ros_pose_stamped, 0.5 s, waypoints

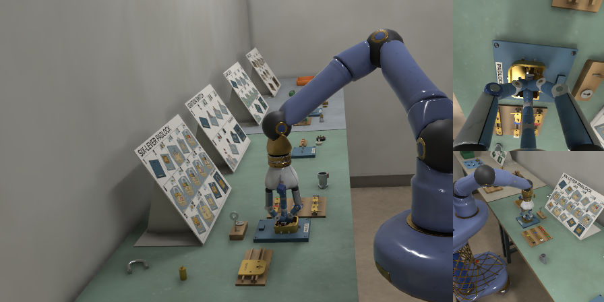R 326 -315 39, 0 -1 -100, 68 -73 0, 3, tips 0 -10 145, 6 3 143, -11 6 147. Base. Camera 707 1006 617, -18 -95 -27, -97 21 -10
pose: {position: {x: 0.3259, y: -0.3155, z: 0.0386}, orientation: {x: 0.931, y: 0.365, z: -0.003, w: 0.004}}
gripper: {position: 0.0030}
thumb: {thumb_x: 0.0000, thumb_y: -0.0099, thumb_z: 0.1449}
index: {index_x: 0.0059, index_y: 0.0033, index_z: 0.1432}
middle: {middle_x: -0.0105, middle_y: 0.0055, middle_z: 0.1466}
base: {forward: 0.0000, left: 0.0000, turn_left: 0.000}

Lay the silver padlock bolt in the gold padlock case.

pose: {position: {x: 0.3219, y: -0.3297, z: 0.0644}, orientation: {x: 0.931, y: 0.365, z: -0.004, w: -0.001}}
gripper: {position: 0.0077}
thumb: {thumb_x: 0.0000, thumb_y: -0.0124, thumb_z: 0.1463}
index: {index_x: 0.0099, index_y: 0.0053, index_z: 0.1462}
middle: {middle_x: -0.0103, middle_y: 0.0055, middle_z: 0.1466}
base: {forward: 0.0000, left: 0.0001, turn_left: 0.000}
